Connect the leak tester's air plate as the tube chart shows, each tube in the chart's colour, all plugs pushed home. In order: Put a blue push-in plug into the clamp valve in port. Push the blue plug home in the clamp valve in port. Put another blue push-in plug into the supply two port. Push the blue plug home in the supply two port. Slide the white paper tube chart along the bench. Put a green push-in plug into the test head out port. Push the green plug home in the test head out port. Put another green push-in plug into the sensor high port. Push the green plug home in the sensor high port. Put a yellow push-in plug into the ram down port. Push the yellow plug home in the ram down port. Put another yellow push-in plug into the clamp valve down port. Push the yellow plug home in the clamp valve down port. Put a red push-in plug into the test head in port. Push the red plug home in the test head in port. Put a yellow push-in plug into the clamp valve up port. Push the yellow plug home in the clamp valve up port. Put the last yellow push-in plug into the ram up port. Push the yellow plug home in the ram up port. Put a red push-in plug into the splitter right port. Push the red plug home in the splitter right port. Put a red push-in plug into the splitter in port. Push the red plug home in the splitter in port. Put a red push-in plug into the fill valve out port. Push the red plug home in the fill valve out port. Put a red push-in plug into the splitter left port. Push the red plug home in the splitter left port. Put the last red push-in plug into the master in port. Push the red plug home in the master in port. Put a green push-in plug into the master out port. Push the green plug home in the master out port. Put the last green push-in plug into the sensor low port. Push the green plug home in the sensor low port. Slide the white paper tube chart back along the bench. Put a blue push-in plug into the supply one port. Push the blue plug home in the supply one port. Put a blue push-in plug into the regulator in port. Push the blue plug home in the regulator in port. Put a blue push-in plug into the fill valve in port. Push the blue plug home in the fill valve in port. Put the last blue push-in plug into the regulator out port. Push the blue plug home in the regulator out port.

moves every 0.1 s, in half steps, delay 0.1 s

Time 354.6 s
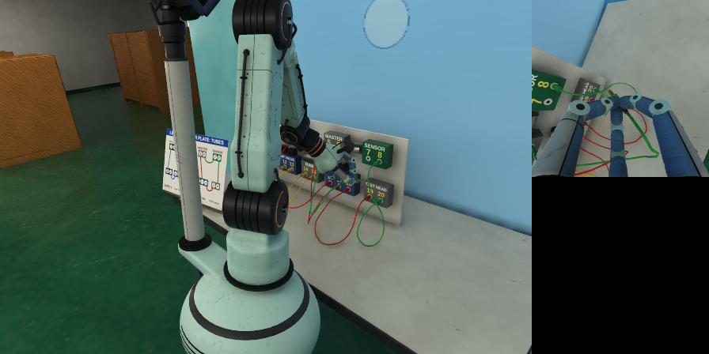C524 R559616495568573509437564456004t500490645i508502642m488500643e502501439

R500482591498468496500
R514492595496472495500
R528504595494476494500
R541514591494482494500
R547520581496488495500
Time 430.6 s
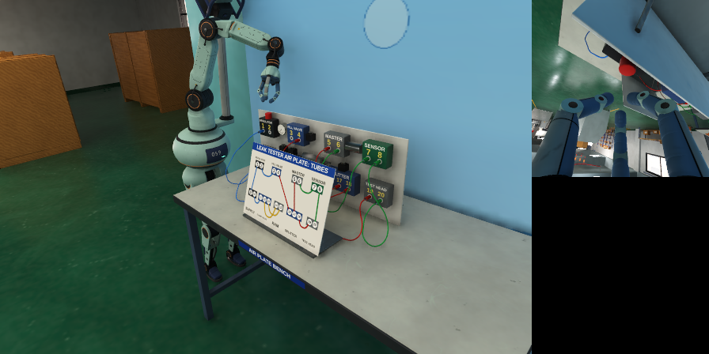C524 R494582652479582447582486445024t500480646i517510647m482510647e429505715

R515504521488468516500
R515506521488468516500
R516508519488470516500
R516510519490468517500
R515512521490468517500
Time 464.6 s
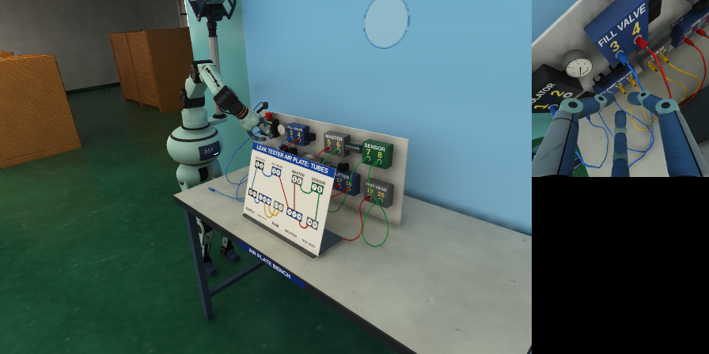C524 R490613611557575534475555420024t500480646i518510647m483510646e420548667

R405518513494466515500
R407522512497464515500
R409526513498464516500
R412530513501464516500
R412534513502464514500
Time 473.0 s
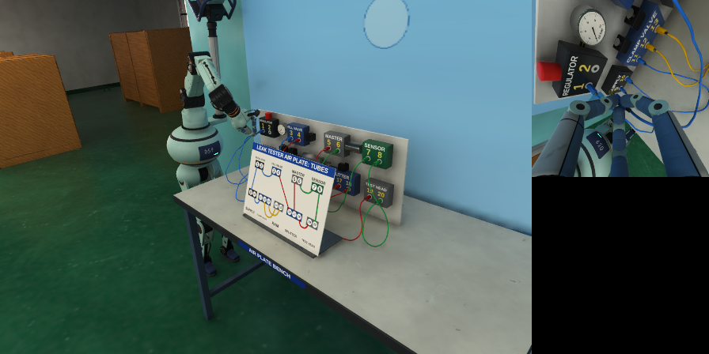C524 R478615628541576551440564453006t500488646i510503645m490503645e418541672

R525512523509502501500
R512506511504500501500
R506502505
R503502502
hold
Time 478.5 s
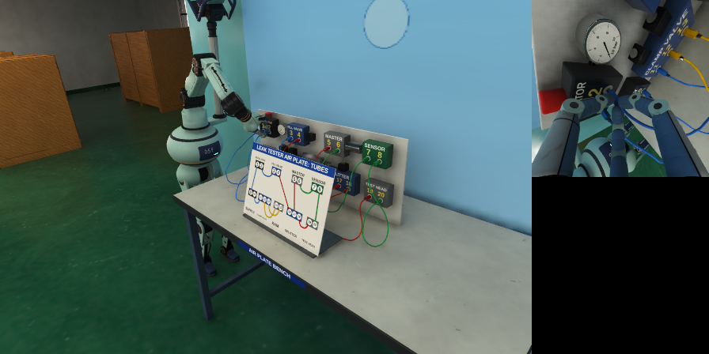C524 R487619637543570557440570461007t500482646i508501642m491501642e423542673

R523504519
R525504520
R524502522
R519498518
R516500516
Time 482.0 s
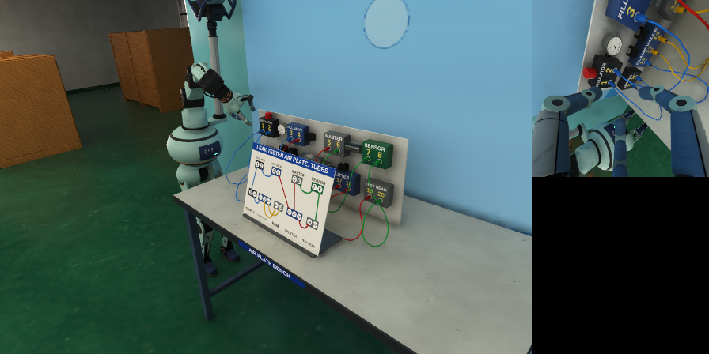C524 R473593617543570557440570461060t500462647i533519646m467519647e415554662

hold
hold
hold
hold
hold
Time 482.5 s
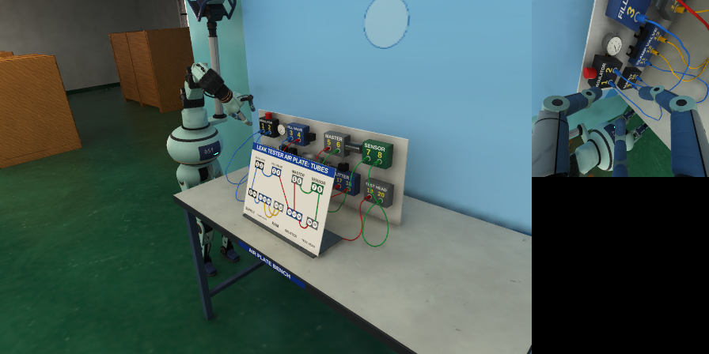C524 R473593617543570557440570461060t500462647i533519646m467519647e415554662

done
